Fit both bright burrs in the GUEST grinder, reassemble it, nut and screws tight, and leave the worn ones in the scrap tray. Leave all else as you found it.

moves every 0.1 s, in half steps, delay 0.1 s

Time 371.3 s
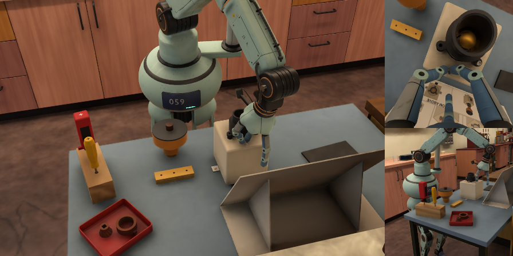C536 R536675478481593532598519506052t500490647i508505647m429541647e512573524

R497500498500534500500i501498499
R496502499500526500500
R494502498500518500500t500499499
R492500497t500498499i498500500
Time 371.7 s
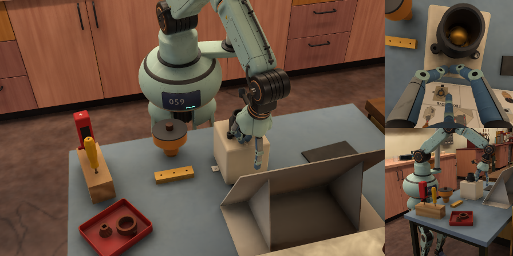C536 R535675477488593535597519484052t500491647i510504646m429541647e510573523

R488500496500502500500i497502500
R486500495i496502500
R486500495t500501500i496503500
R486500495i499501500
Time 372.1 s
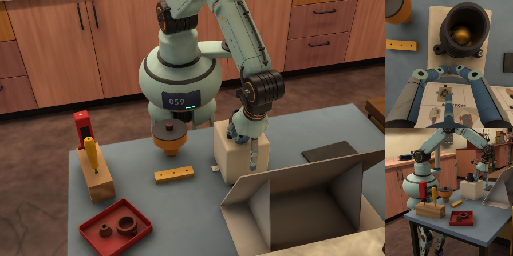C536 R532675476489593536596519482052t500489646i507506646m429541647e509573523

R486500495i501499500
R488500496i504497500
R492500497i505498501
Ri505498501
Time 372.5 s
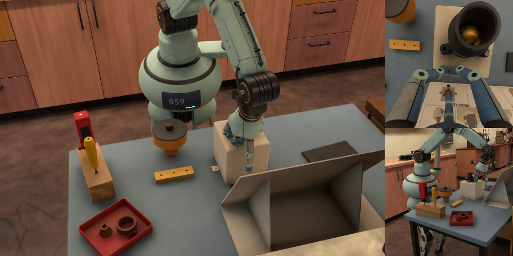C536 R530675475489593536596519481052t500490646i508505646m429541647e508573522

Ri501500500
Ri499501500
Ri498501500
Ri498501500
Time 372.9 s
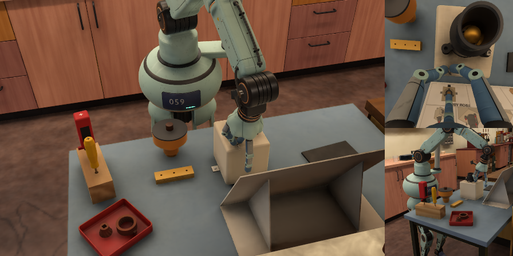C536 R529675475489593536596519482053t500490646i510505647m429541647e508573522

hold
hold
hold
hold
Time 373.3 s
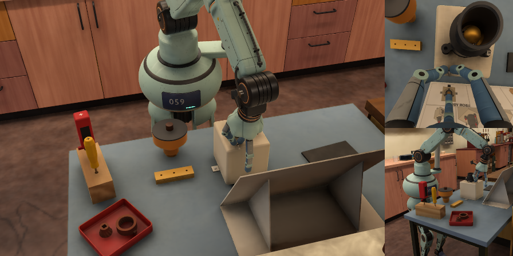C536 R530675475489593536596519482052t500490646i509505647m429541647e508573522

R500498500
R500496500
R502496497500494500500
R505498494500490500500
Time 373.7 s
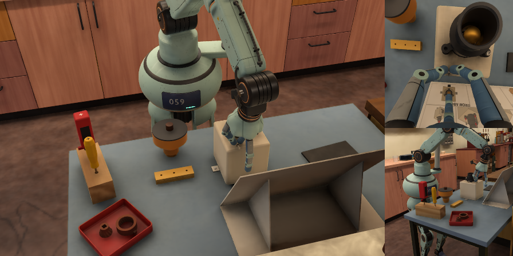C536 R530675475488593536597519482052t500490646i509505647m429541647e508573523

R505500494500490500500
R503500492500490500500
R501502496
R501504498
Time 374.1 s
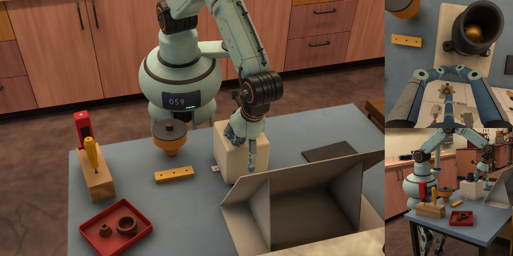C536 R530674474486593535598519490052t500490646i509505647m429541647e509574522

R500504500500502500500
R498504499500504500500
R498502499500514500500
R496500499500524500500t500500501
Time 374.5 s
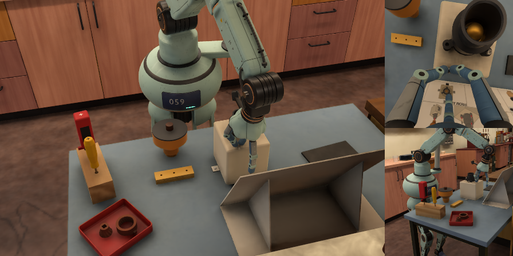C536 R530675474487593535597519487052t500490646i509505647m429541647e508574522

R494500498500526500500
R492502497500526500500
R491502499500516500500
R490500497
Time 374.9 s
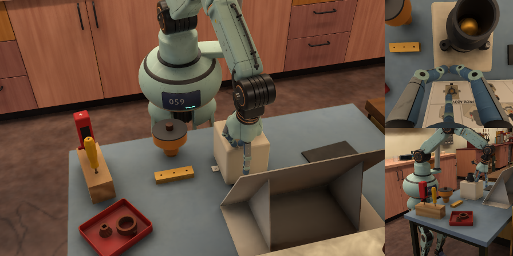C536 R529675473494593537593519469052t500490647i509505647m429541647e506574521

R490500497t500500499i499499499
R492500497
R494500498
hold
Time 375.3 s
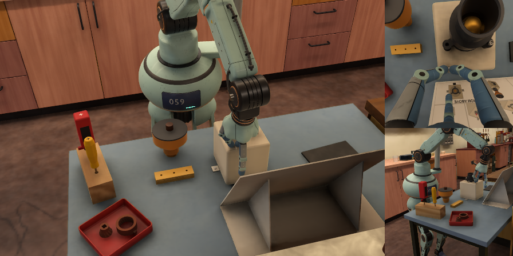C536 R527675473494593537593519468052t500490647i508505646m429541647e505574521

hold
Ri501500500
hold
hold
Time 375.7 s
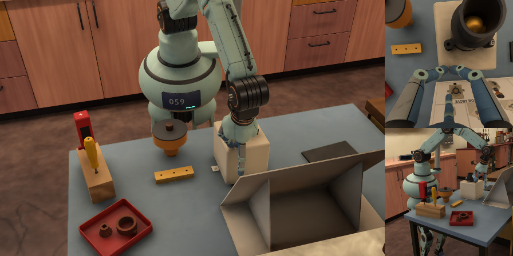C536 R527675473494593537593519468052t500490646i508505646m429541647e505574521

hold
hold
hold
hold
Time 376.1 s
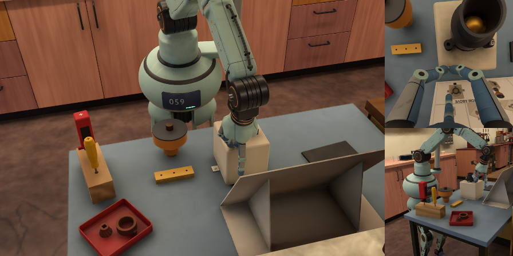C536 R527675473494593537593519468052t500490646i509505646m429541647e505574521

R497500498
R494500498
R491502499
R491500499
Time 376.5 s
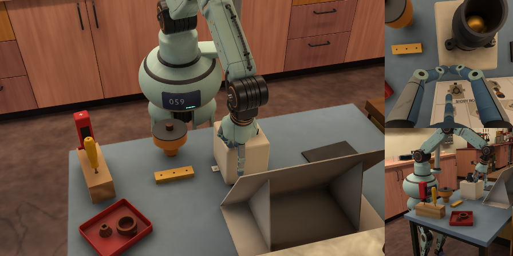C536 R526675472494593537593519468052t500490646i509505646m429541647e504574521

R491500499
R490500497
R491500499
R494500498
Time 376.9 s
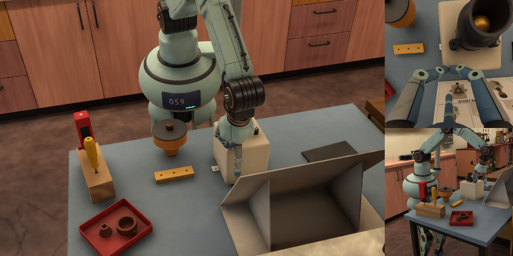C536 R524675472494593537593519468052t500490646i509505646m429541647e504574520

hold
hold
R500500500
hold
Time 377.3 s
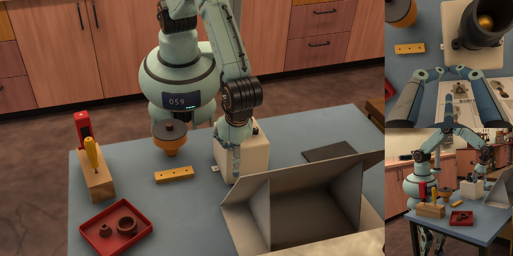C536 R523675472494593537593519468052t500490646i509505646m429541647e503574520

hold
hold
R497500500
hold
